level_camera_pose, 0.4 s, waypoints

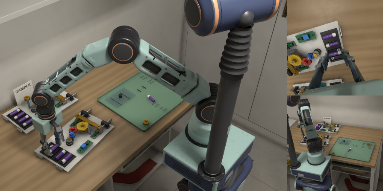R -364 1011 895, -6 100 5, -56 0 -83, 49. Base. Camera 1068, 0 64 77, 100 0 0
R409753474494600505444500417049 B500500500

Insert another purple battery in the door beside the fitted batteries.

R409753474494600505444500417040
